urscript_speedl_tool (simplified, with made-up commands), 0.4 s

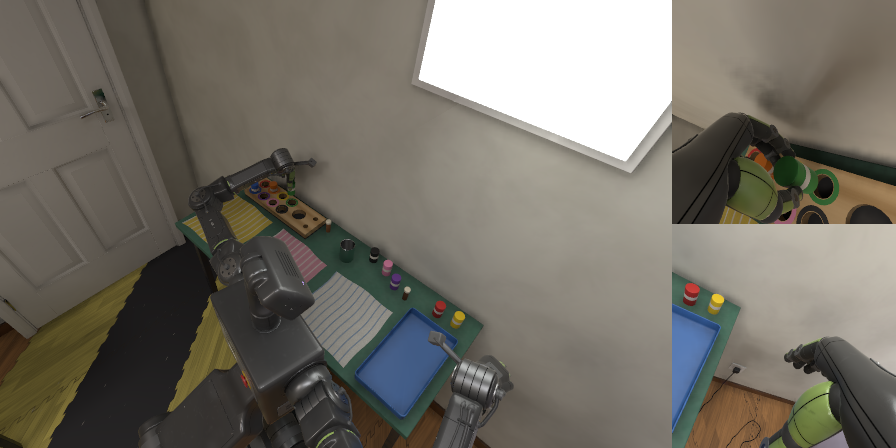R 344 821 308, 0 100 0, 83 0 56, 96, tips 15 -12 123, 21 106 124, 4 106 125, -13 107 122, -28 104 102. L -136 944 1121, 1 100 1, 6 1 -100, 26, tips 15 -26 124, 24 -68 126, 6 -66 125, -10 -43 56, -22 -42 50. Base. Camera 1076, 3 72 69, 100 -5 0

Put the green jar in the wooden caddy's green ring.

right: speedl(in_tool([0.000, 0.000, 0.000, 0.00, 0.00, 0.00]), a=5)
right: rq_move(0)
right: set_thumb([0.000, 0.000, 0.000])
right: set_index([0.000, 0.000, 0.000])
right: set_middle([0.000, 0.000, 0.000])
right: set_ring([0.000, 0.000, 0.000])
right: set_little([0.000, 0.000, 0.000])
left: speedl(in_tool([-0.004, -0.004, 0.074, 0.00, 0.00, 0.00]), a=5)
left: rq_move(226)
left: set_thumb([0.000, 0.000, 0.000])
left: set_index([0.000, 0.000, 0.000])
left: set_middle([0.000, 0.000, 0.000])
left: set_ring([0.000, 0.000, 0.000])
left: set_little([0.000, 0.000, 0.000])
set_base([0.000, 0.000, 0.000])
